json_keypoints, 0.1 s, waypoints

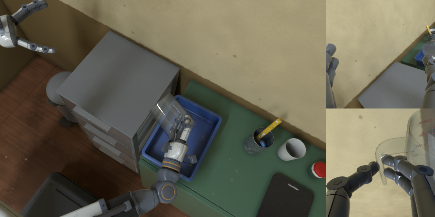R 663 -369 199, 97 24 2, -7 38 -92, 4, tips 0 -10 145, 12 9 146, -12 12 146. L 635 125 356, 72 -69 -7, -66 -67 -33, 126, tips 0 75 145, 12 -74 147, -12 -74 147. Camera 334 -431 1006, 37 16 -92, 52 -86 5
{"right": {"points": [547.0, -397.5, 196.4, 664.4, -373.1, 209.9, 662.6, -364.1, 188.2], "thumb": [0.0, -10.1, 144.8], "index": [11.5, 9.3, 146.0], "middle": [-11.5, 11.7, 146.2]}, "left": {"points": [548.2, 207.3, 365.0, 586.7, 76.3, 332.1, 683.8, 173.9, 380.9], "thumb": [0.0, 75.2, 145.4], "index": [11.5, -74.1, 146.5], "middle": [-11.5, -74.1, 146.5]}}

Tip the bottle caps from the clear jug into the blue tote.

{"right": {"points": [542.6, -416.3, 184.9, 659.5, -392.8, 202.0, 658.4, -383.2, 184.5], "thumb": [0.0, 9.4, 134.4], "index": [11.5, -9.2, 137.1], "middle": [-11.5, -3.4, 139.9]}, "left": {"points": [548.5, 207.2, 365.2, 587.0, 76.2, 332.3, 684.1, 173.8, 381.1]}}
